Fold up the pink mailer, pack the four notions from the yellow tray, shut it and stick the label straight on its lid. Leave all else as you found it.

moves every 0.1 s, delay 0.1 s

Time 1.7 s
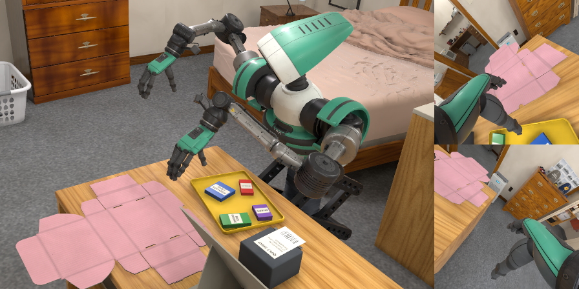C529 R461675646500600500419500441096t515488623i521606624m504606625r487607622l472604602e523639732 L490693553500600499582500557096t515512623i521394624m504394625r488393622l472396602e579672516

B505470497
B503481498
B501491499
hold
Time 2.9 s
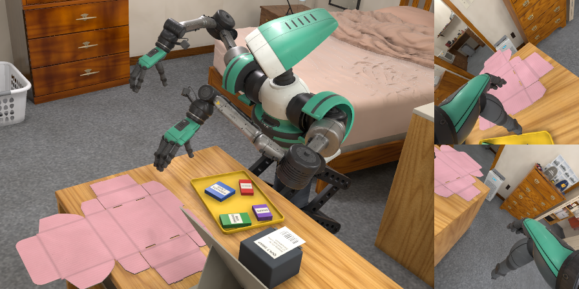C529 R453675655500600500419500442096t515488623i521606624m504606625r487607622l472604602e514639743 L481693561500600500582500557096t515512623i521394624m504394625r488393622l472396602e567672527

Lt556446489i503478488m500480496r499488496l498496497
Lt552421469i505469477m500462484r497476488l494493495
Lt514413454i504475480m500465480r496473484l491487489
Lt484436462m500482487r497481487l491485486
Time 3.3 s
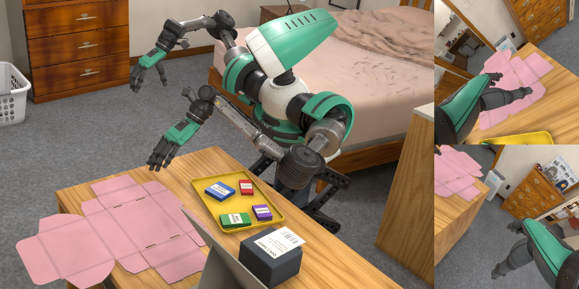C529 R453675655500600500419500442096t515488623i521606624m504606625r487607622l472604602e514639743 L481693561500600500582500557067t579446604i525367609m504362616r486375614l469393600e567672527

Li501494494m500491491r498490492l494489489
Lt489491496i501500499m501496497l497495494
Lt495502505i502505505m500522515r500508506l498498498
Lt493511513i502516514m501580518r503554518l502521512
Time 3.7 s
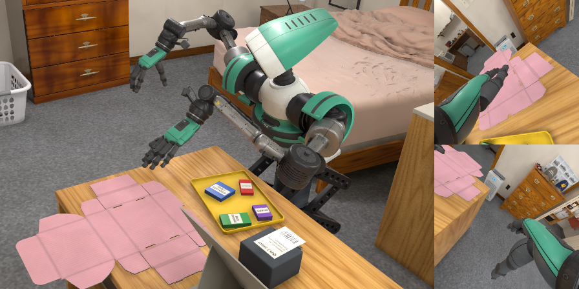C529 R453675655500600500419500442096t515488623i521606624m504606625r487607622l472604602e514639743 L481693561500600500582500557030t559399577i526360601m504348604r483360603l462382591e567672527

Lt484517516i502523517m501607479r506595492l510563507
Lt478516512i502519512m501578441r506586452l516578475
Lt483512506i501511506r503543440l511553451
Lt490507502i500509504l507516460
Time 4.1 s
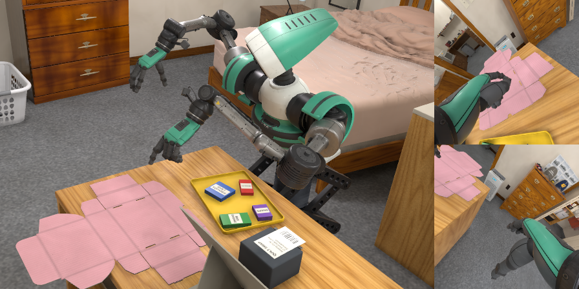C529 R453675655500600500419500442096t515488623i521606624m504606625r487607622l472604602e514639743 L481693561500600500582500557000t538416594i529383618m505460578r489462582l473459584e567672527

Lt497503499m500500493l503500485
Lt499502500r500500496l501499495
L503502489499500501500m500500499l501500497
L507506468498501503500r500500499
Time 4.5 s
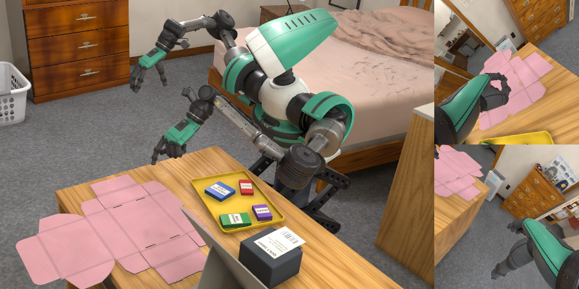C529 R453675655500600500419500442096t515488623i521606624m504606625r487607622l472604602e514639743 L481693561500600499582501557000t533421594i529390621m505460564r490462559l478463556e567672527

L510509451498501504500l500500499
L511509445497501505500
L511509446497501505500
L511509446496501505500e539505492
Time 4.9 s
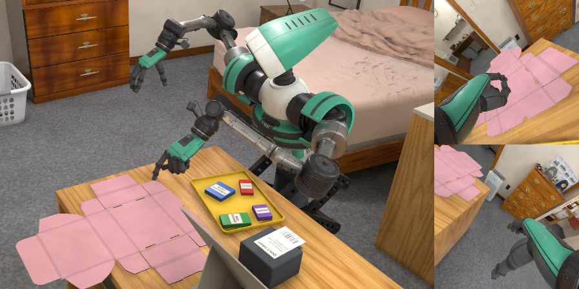C529 R453675655500600500419500442096t515488623i521606624m504606625r487607622l472604602e514639743 L484696542494600496583507555000t533422595i529390621m505460564r490462558l478463555e580675522

L511509446496501505500e539503494
L511509446497502506500e536503496
L511510446497502506500e532504498
L511510446497501505500
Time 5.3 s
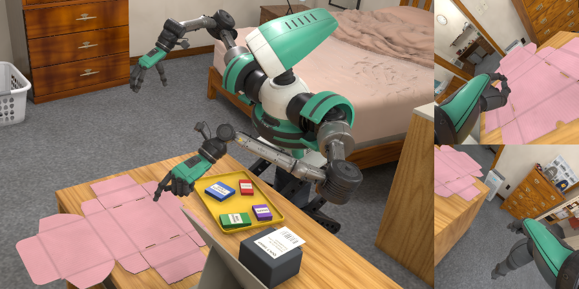C529 R453675655500600500419500442096t515488623i521606624m504606625r487607622l472604602e514639743 L488700519487599492583516553000t533422595i529390621m505460564r490462558l478463555e595677519

L511509446497501505500
L511510446497501505500
L510512448496501505500
L509516451497501505500
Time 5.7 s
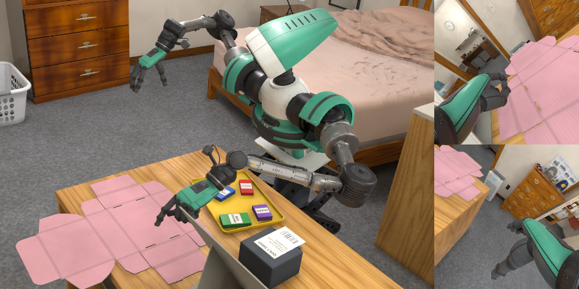C529 R453675655500600500419500442096t515488623i521606624m504606625r487607622l472604602e514639743 L491704497480597488583523551000t533422595i529390621m505460564r490462558l478463555e605679518

L505526457
L500538466499500502500
L498537478e495508501
L499521490
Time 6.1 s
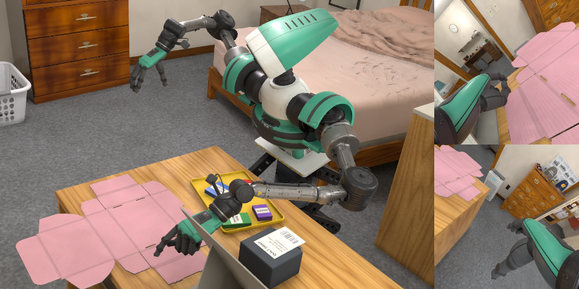C529 R453675655500600500419500442096t515488623i521606624m504606625r487607622l472604602e514639743 L492717480476596486583527549000t533422595i529390621m505460564r490462558l478463555e607682519

hold
L500500502
hold
Rt505503501i500503499
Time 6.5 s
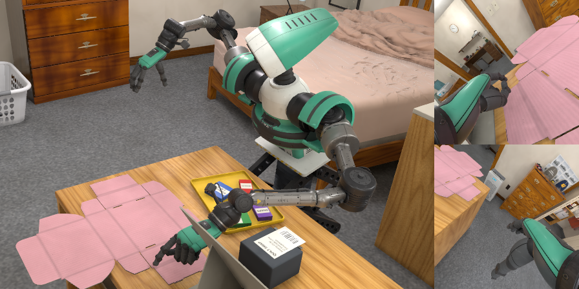C529 R453675655500600500419500442096t515488623i521606624m504606625r487607622l472604602e514639743 L492720479476596486582528549000t533422595i529390621m505460564r490462558l478463555e606683519

Rt534524502i501513494m500508499r500503499
Rt557554489i503522488m500522494r499512496l498504497
Rt552579468i505531477m500535486r497525488l494507495
Rt514587454m500531484r496527484l491513489
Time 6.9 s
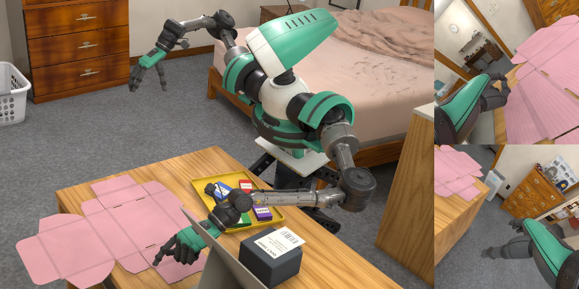C529 R453675655500600500419500442084t563524620i523622616m504622622r487615619l471605602e514639743 L492720479476596486582528549000t533422595i529390621m505460564r490462558l478463555e606683519

Rt485565462m501521486r497519487l491515486
Rm501512489r498510491l494511489
Rt486510497i501501499m500505495r499504496
Rt496496507i502498502m500478515r500492506l498502498
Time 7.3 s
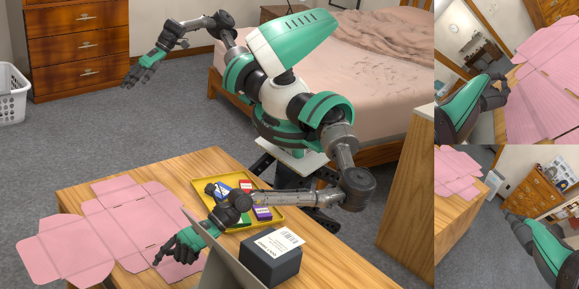C529 R453675655500600500419500442029t560601575i526638603m505651604r483640603l462618591e514639743 L492720479476596486582528549000t533422595i529390621m505460564r490462558l478463555e606683519

Rt493489513i503488510m500420518r503446520l502479512
Rt485483515i503482513m501394479r506405494l510436507
Rt476483512i502483511m501421442r506414453l516422475
Rt482488507i500489506r503456439l512448453
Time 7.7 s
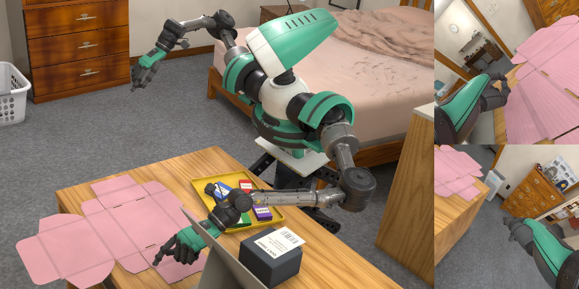C529 R453675655500600500419500442000t547588591i529621617m505552605r489560612l469570604e514639743 L492720479476596486582528549000t533422595i529390621m505460564r490462558l478463555e606683519

Rt491493502l507484459
Rt498498499i500499500m500500493l503500482
Rt500498500i500501499r500500496
R500500499t500498500i501502499l501501498
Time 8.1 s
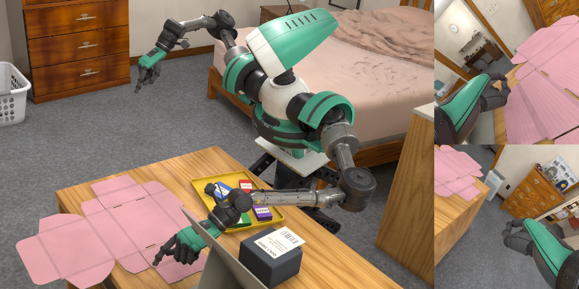C529 R453675655500600500419500442000t533580594i528609623m505540565r490538560l478537556e514639743 L492720479476596486582528549000t533422595i529390621m505460564r490462558l478463555e606683519

R501500496497500498500i501503498
R503501490493501496500i501503498l500500499
R506502482487502492500
R509502475482503488500i500503498e493510501
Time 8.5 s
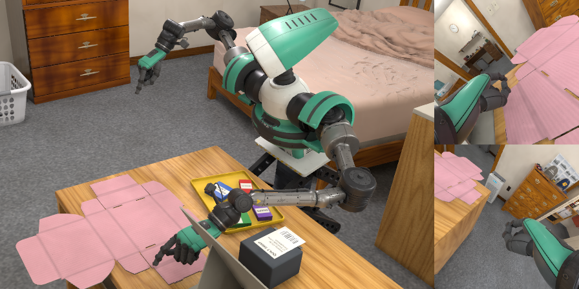C529 R454675652504600494418499442000t533578595i529607624m505540564r490537558l478538554e513640743 L492720479476596486582528549000t533422595i529390621m505460564r490462558l478463555e606683519

R511500468477504484500e491512501
R513496462472506479500e488515500
R515490457467507474500e485520500
R515483455464509468500e483523499
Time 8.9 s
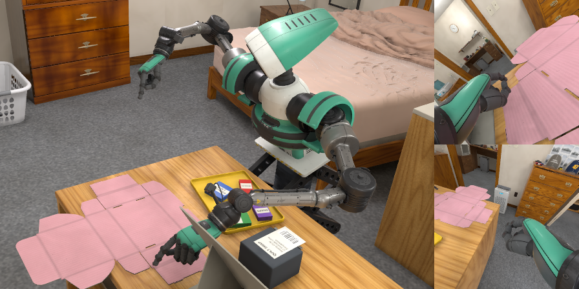C529 R460674636525588459414501448000t533578595i528607624m505540564r490537558l478537554e509645744 L492720479476596486582528549000t533422595i529390621m505460564r490462558l478463555e606683519

R514475454461511460500e481524497
R511466457459512452500
R505460462458512444500
R497458470460512437500
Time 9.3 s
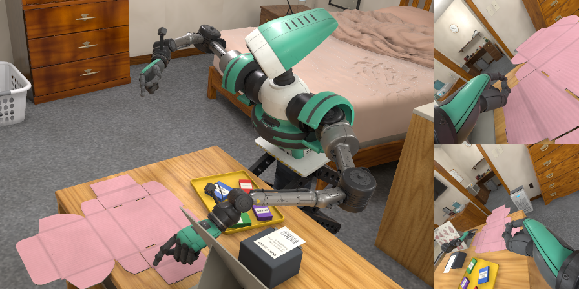C529 R465661617550528418414525455000t533578595i528607624m505540564r490537558l478537554e501655743 L492720479476596486582528550000t533422595i529390621m505460564r490462558l478463555e606683519

R487462478464511433500
R480469485468508431500
R476479489472506430500
R474490492476504428500
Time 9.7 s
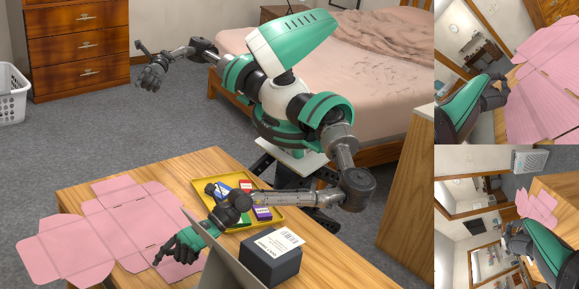C529 R459643609524445420452565441000t533578595i528607624m505540564r490537558l478537554e493666739 L492720479476596486582528550000t533422595i529390621m505460564r490462558l478463555e606683519

R474502492479502428500
R477513491481500427500
R483522488483498426500
R490531485484497424500
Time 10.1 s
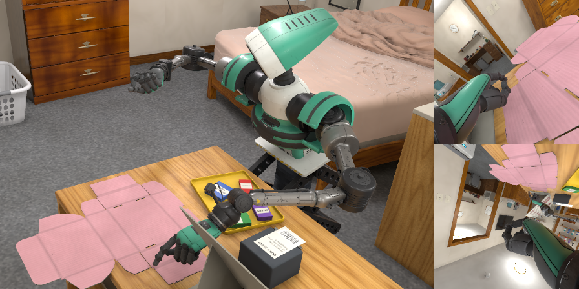C529 R446645606453435441520558421000t533578595i528607624m505540564r490537558l478537554e487674734 L492720479476596486582528549000t533422595i529390621m505460564r490462558l478463555e606683519

R498537481486496421500
R506541479488497420500
R512541479491500424500
R515540480495504430500
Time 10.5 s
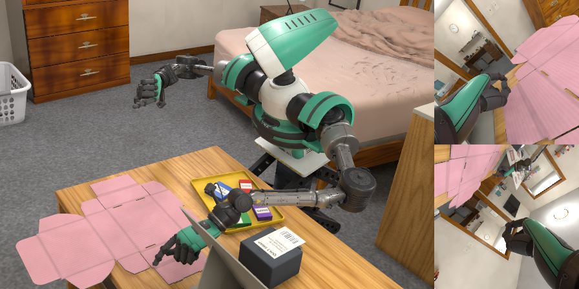C529 R444663599416502446554492416000t533578595i528607624m505540564r490537558l478537554e482681727 L492720479476596486582528550000t533422595i529390621m505460564r490462558l478463555e606683519

R515537482498508437500e486518469
R515535484502511444500e486513468
R515532487505514451500e488510468
R514529490508515458500e489509468
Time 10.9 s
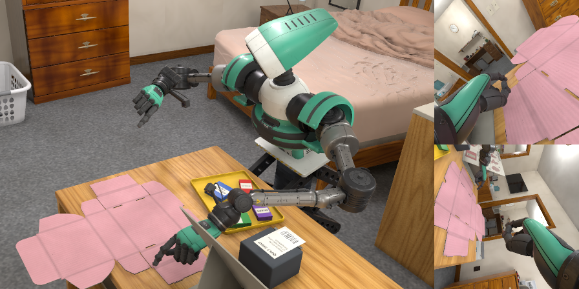C529 R450681592440566454518456412000t533578595i528607624m505540564r490537558l478537554e476689715 L492720479476596486582528549000t533422595i529390621m505460564r490462558l478463555e606683519

R514524494509516465500i501504498e491506469
R514522496510516471500e492505471
R513517497509515476500
R512514498509514480500
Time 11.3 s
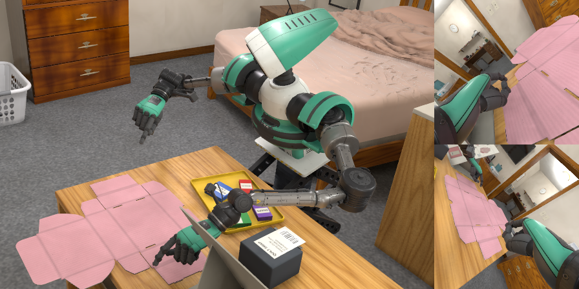C529 R457692590471592473478467408000t533578595i529607624m505540564r490537558l478537554e472692702 L492720479476596486582528549000t533422595i529390621m505460564r490462558l478463555e606683519

R511511499508513484500
R510508500507511487500
R508507501506509490500
R507504501505507493500
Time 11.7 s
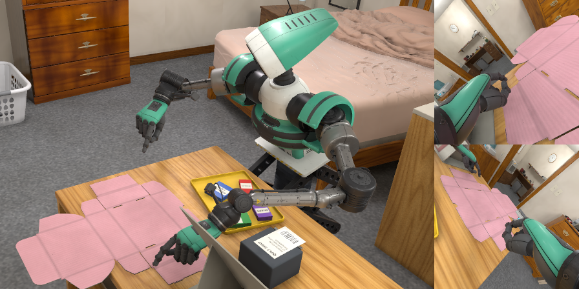C529 R462696590489598486457483412000t533578595i529607624m505540564r490537558l478537554e470693694 L492720479476596486582528550000t533422595i529390621m505460564r490462558l478463555e606683519

R504502500504505495500
R503501500
hold
hold
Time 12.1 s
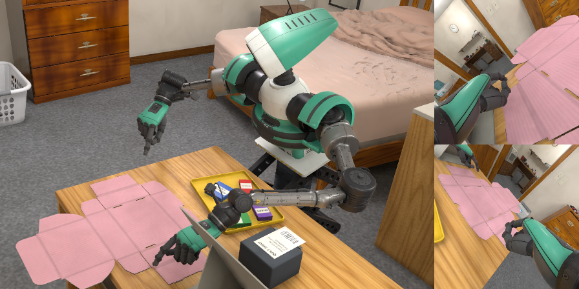C529 R464698590495599491450490414000t533578595i529607624m505540564r490537558l478537554e469693690 L492720479476596486582528549000t533422595i529390621m505460564r490462558l478463555e606683519

hold
hold
R499519500
R499537500
R500549501500501500500
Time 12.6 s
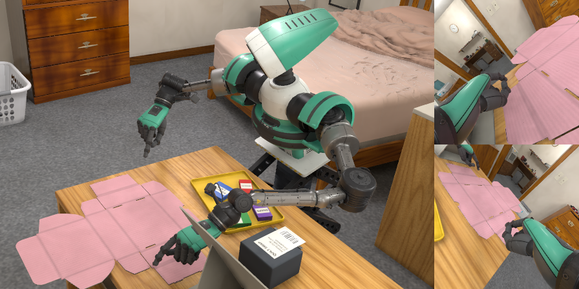C529 R464702590495599491451490414000t533578595i529607624m505540564r490537558l478537554e469693691 L492720479476596486582528550000t533422595i529390621m505460564r490462558l478463555e606683519

R500544501
R501529501
hold
hold
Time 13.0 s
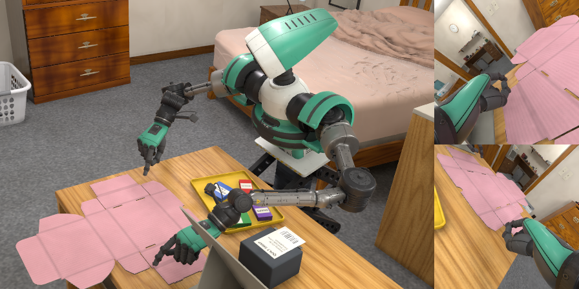C529 R464717590495599491450489414000t533578595i529607624m505540564r490537558l478537554e473700696 L492720479476596486582528549000t533422595i529390621m505460564r490462558l478463555e606683519

hold
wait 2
R497508504 L496510502
R495515507 L492520505
R495517506 L493522505
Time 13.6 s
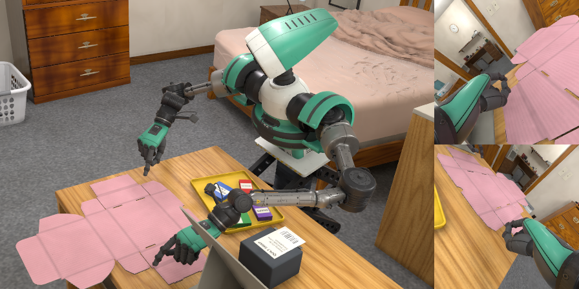C529 R463718590495599491450489414000t533578595i529607624m505540564r490537558l478537554e473700697 L491721479476596486582528550000t533422595i529390621m505460564r490462558l478463555e606683519

R498512501 L497514505
R499506494 L501506506
R499502492 L501501512
R494500503i500503498 L496500518
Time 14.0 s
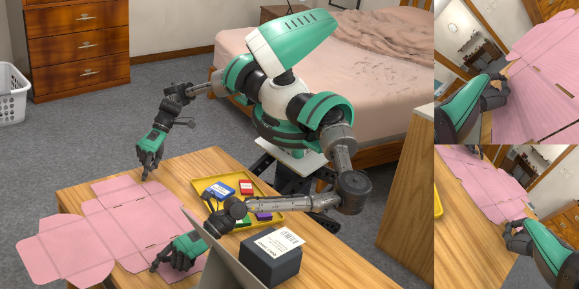C529 R462723591495599491450489414000t533578595i529607624m505540564r490537558l478537554e474702699 L490728482476596486582528549000t533422595i529390621m505460564r490462558l478463555e605686520

R489500518i500503498e501491520 L490500524
R486500527i500504497 L487500528
R487500528i500504497 L487499528
R487499527i501505496 L487500528e490501500
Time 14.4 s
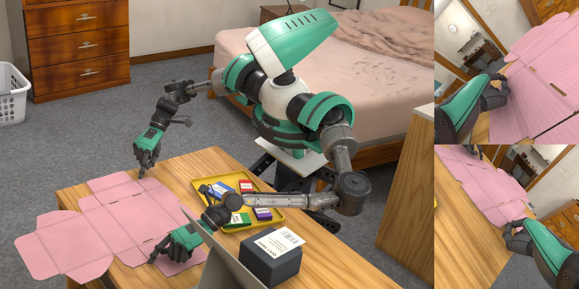C529 R458723596494599491450489414000t533578595i528606624m505540564r490537558l478537554e475699704 L487728490476596486582528550000t533422595i528390621m505460564r490462558l478463555e604687520

R487499526 L487500527
R488500525i501505496 L487500525
R489502524i500501499 L488500524
R489503522i500499501 L490500522
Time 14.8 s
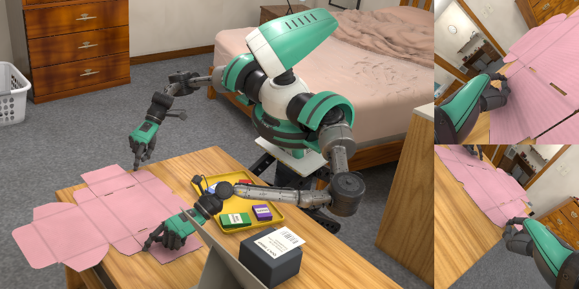C529 R454723607495599491450489414000t533578595i529611620m505540564r490537558l478537554e478694716 L482727501476596486582528550000t533422595i528389621m505460564r490462558l478463555e600688520

R491504519 L491500519
R495503512 L494500511i501502501
R498501505i499497501
R500497505i499496502 L499499496
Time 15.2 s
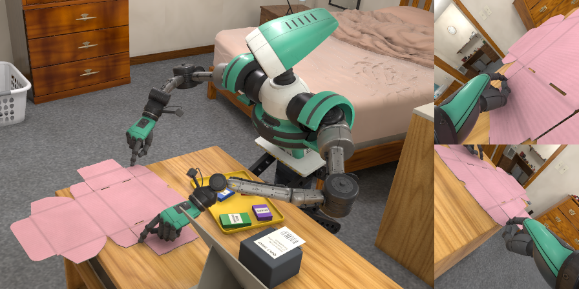C529 R450724614494599490450489414000t533578595i529613620m505540564r490537558l478537554e481690723 L479727509476596486582528550000t533422595i528389621m505460564r490462558l478463555e596689521

R501491508i499495502 L499495492
R501477506 L500481494
R500464499i501500500 L501466501
R499455488i500501499 L502456511i500499499
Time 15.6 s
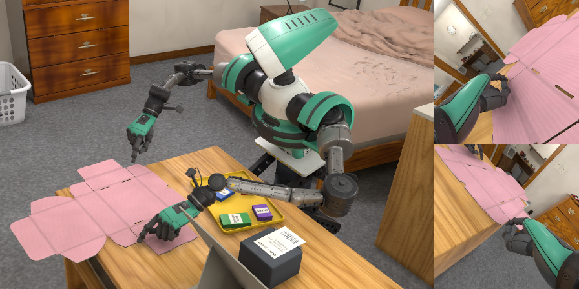C529 R450721617495599491450490414000t533578595i528608622m505540564r490537558l478537554e482687725 L478725507476596486582528549000t533422595i529391622m505460564r490462558l478463555e596688520

R498457482 L503457517e498484497
R498471486i500501500 L502472514
R499489494i500501500
Li499500500
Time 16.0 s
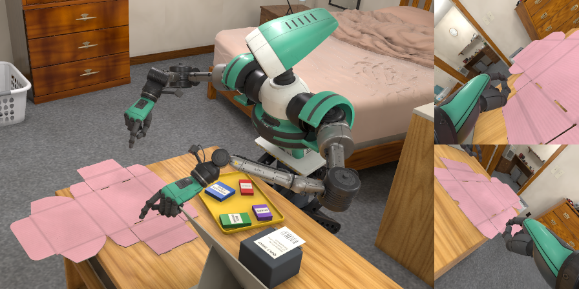C529 R450705612495599491450489414000t533578595i529609621m505540564r490537558l478537554e476688716 L479709512476596486582528550000t533422595i529390621m505460564r490462558l478463555e596683519

L500499500
hold
hold
hold
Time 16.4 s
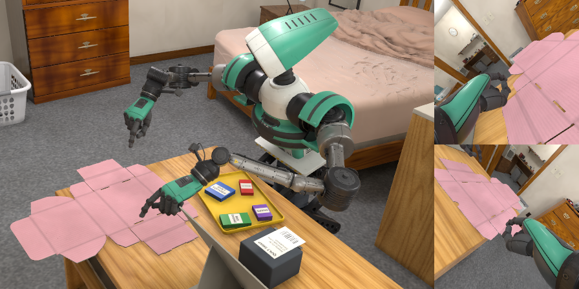C529 R450704611495599491450490414000t533578595i529610621m505540564r490537558l478537554e476688716 L479709512476596486582528549000t533422595i528390621m505460564r490462558l478463555e595683519

L500499500
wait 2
Lt500502502
Lt499516515i498501501m500501512r500501502l501500501
Lt493547531i495506504m500490541r500502526l502505511
Lt488569528i494505503m499459556r498473558l500494540
Lt487570513i495503502m499436545r496438558l495460552
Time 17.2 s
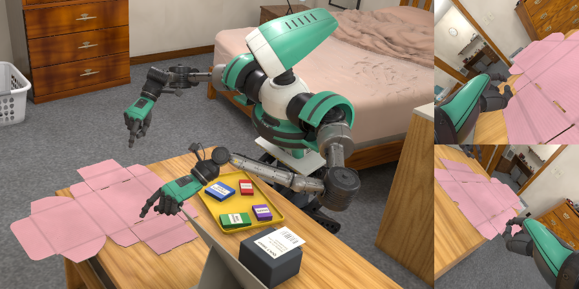C529 R450705611495599491450490414000t533578595i529610621m505540564r490537558l478537554e476688716 L479709512476596486582528549000t531439612i526391623m505462581r490465565l479465558e595683519

Lt489542500m499446519r498437533l493434535
Lt493524496r500461506l496446509
Lt496511497m500490499r501485498l497470493
Lr500490498l499487494
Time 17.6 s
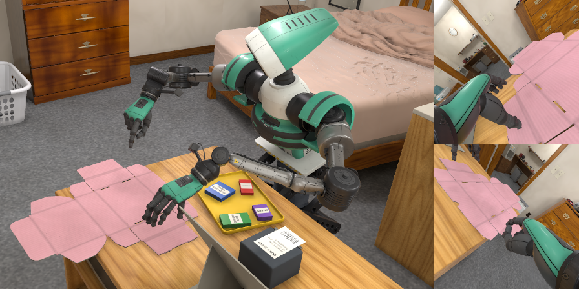C529 R449704611495599491450490414000t533578595i529610621m505540564r490537558l478537554e476688716 L479709512476596486582528549094t517506625i521396625m504398626r487403623l473408608e595683519

R506500498500499500500 L498499502500502499500t499493501i500504501m500505500r500501499l500505502
R523502491500494500500 L493496508500509497500t500489501i500509501m500512500r500510500l500510505
R539503484501490500500 L487493513500516495500t500488501i500510500m500512500r500512500l500508504
R547504481501487499500 L485491515500519495500t500489500m500512500r500511500l500508502
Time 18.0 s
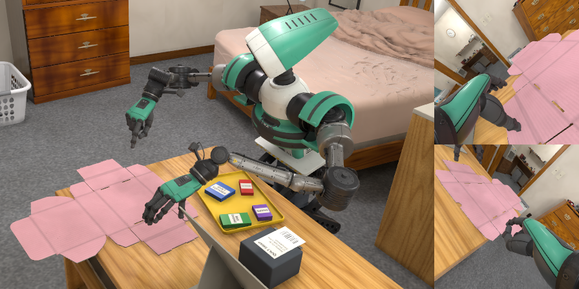C529 R453705610495599491452490413000t533578595i529610621m505540564r490537558l478537554e476689715 L478708513477596487585526545088t515504625i521403627m504401625r488401622l472405607e594683519

R546505481501487499500e494507483 L484491516501519495500t500490500i500503498m500510500r500509500
R542509481501486499500e495507483 L484491516501519495500t500495500i500506499m500505500r500505500
R535513482500485500500 L484491516501519495500t500496500i500504500m500503500r500504500
R525520483500484500500 L484491516500519495500i500504500r500502500
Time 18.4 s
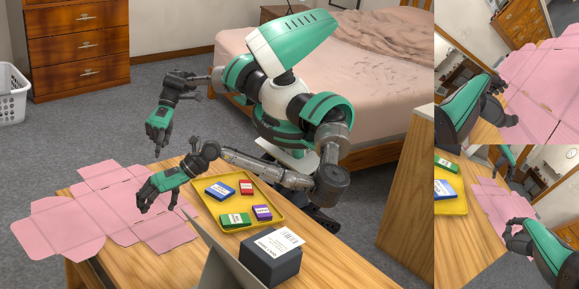C529 R471707602497600492469491405000t533578595i529610621m505540564r490537558l478537554e473692708 L472705520482598493596519521066t515493625i521410626m504414625r488413622l472413609e587681520

R515524486500485500500 L484492516500519495500t500497500i500501500
R506516492500491499500 L484492516500519495500t500501500i500500499
R502506497 L484492516501519495500t500498500i500501500m500501500
L484491516501519495500t500501500i500502500r500499500
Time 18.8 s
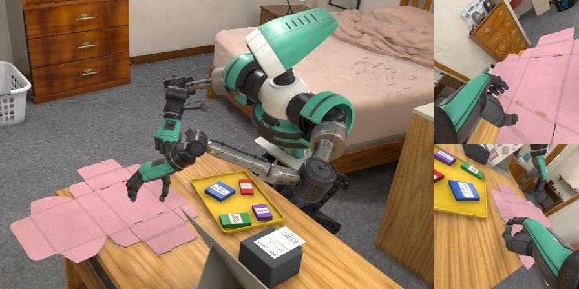C529 R478715596499600492488492401000t533578595i529610621m505540564r490537558l478537554e474697704 L466702527489599497599511494061t515491625i521414625m504415625r488415622l472413609e576679523

L484491516500519495500t500500499r499500500
L484491516500519495500t500501500
L484496516500519495500
L483508518500518497500
